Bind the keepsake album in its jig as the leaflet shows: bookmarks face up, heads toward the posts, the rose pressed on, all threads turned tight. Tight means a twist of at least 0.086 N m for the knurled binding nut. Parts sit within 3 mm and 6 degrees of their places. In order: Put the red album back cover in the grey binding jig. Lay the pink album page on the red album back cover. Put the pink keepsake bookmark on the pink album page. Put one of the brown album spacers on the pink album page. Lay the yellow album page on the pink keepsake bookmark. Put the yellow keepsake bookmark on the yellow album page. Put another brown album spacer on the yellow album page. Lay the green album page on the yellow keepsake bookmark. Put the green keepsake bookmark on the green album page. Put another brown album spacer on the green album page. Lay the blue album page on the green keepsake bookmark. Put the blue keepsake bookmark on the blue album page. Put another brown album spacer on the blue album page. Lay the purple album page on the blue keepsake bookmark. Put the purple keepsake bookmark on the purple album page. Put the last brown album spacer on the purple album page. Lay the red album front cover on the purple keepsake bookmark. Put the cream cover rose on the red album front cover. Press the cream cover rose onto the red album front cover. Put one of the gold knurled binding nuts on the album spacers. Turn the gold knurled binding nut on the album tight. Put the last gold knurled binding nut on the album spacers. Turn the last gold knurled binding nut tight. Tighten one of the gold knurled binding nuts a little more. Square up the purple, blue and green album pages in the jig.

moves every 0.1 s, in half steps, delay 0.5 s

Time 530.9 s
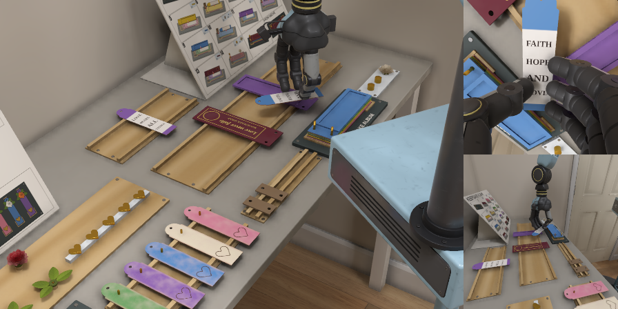C536 R535693573499600500467500595014t500480676i530517678m500517678r470517678e552523519

R520516499500468500500
R508514499500484500500
R502510498500494500500
hold
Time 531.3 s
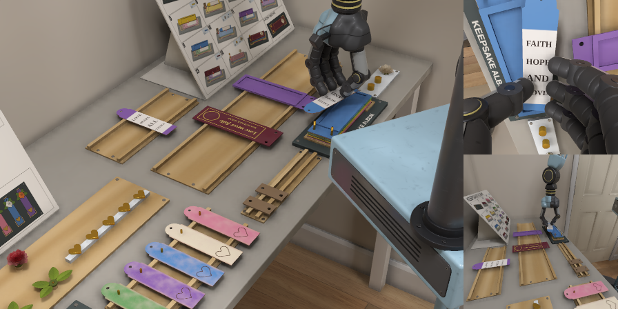C536 R555694573500600500429500570014t500480676i530516678m500517678r470517678e569520525

hold
R500498500
hold
R500502500
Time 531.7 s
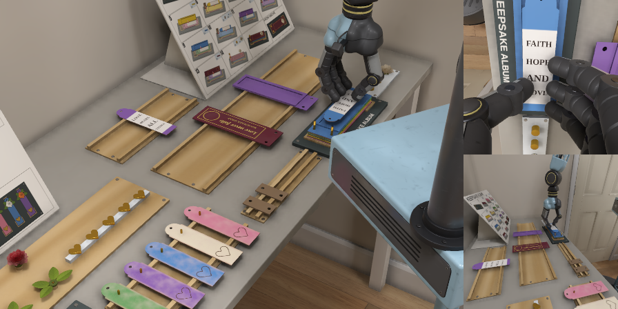C536 R559697573500600500416500554014t500480676i530517678m500517678r470517678e574522530

R502504500
R502506500
R500506500r500499500
Rt500502499i500499499m500499499
Rt500500499i500501500m500501500r500501501
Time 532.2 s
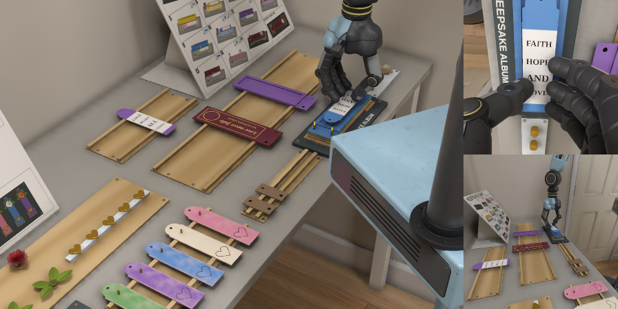C536 R558697573500600500416500554014t500480676i530517678m500517678r470517678e574522530

Rt500498500i500503500m500503500r500503500
Ri500504500m500504500r500504500
Rr500503500
hold
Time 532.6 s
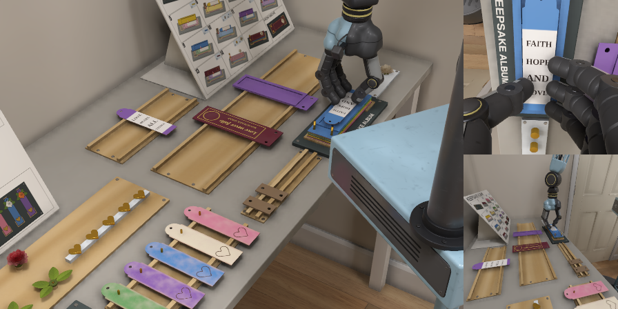C536 R559698573500600500416500554014t500480676i530517678m500517678r470517678e574523531

Rt500499500
hold
hold
R500492500
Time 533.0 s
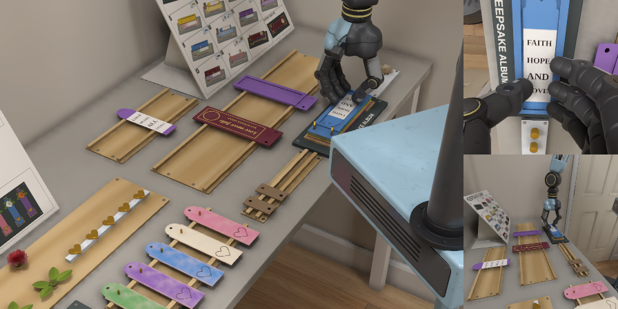C536 R559698573500600500416500554018t500479676i530519678m500519678r470520678e574523531

R500482500500498500500
R497476492500494500500
R489476479500488500500t500501500i500498500m500498500r500498500
R473484456500472500500t500501500i500499500m500499500r500499500
R456490431500456500500t500503499
R440498402500440500500t500501500i500499500m500499500r500499500
R429498385500430500500i500499500m500499500
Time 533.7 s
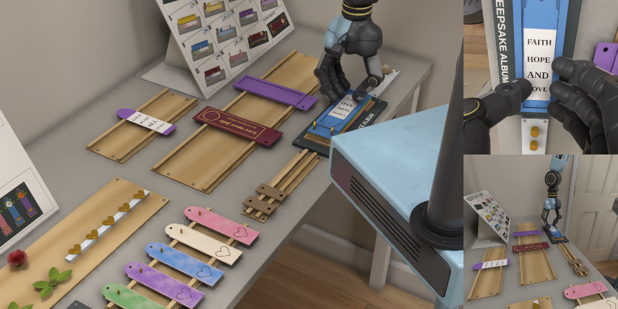C536 R559696573500600500416500554020t500478676i530521678m500521678r470520678e574521528

R422498371498422500500t500502500r500498500
R418498365498416502500t500500501i500499500m500499500r500499500
R418500365498416502500t500501500
R420500367498418500500r500499500
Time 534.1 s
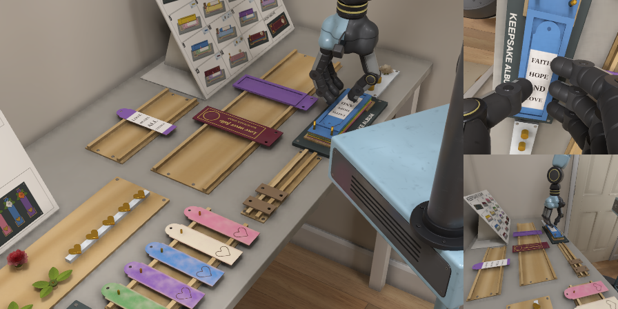C536 R553693565500600500407500537018t500478676i530520678m500520678r470519678e573518523

R424504375498422500500t500501500
R429510385498428502500t500503499i500499500m500499500
R440520406498440502500r500499500
R453524425498454502500t500499500i500501500m500501500r500500501
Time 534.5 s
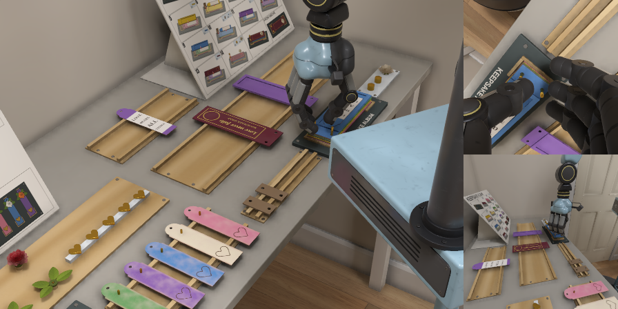C536 R537693538500600500402500482016t500480676i530519678m500519678r470518678e566514512

R471524452498472502500t500502500i500499500m500499500r500498500
R487518477498486502500
R496510494
Rt500499501i500501500m500501500r500500499
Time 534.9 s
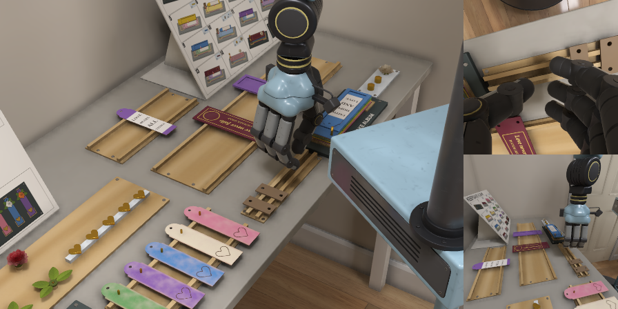C536 R520694509500600500431500427014t500481675i530518678m500518678r470517678e551515499

Ri500499500m500499500r500501500
R500500502500500500500
Rt500499500i500499500
R500504502
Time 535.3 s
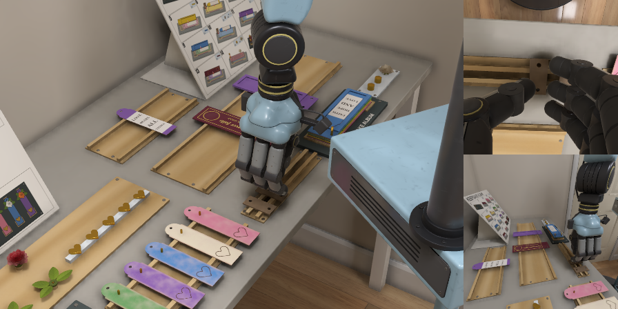C536 R514698500500600500446500416012t500483675i530517678m500517678r470516678e544517498

R500510502
R498518504
R496522504t500502500i500499500m500499500r500499500
R498520502t500505500i500496500m500496500r500495500
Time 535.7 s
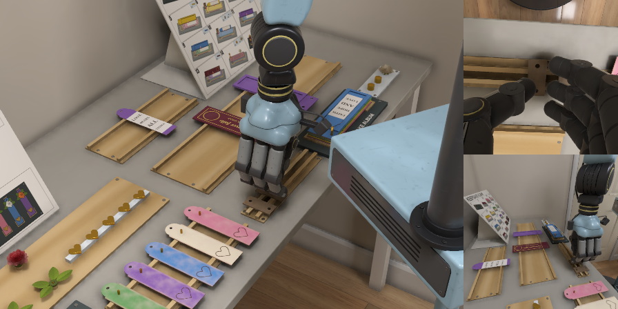C536 R514699500500600500446500416012t500482676i530517678m500517678r470516678e544518498

R500514502i500495500
R502508500t500505500m500495500r500495500
Rt500505500i500495500m500495500r500495500
Rt500500501i500495500m500495500r500499500
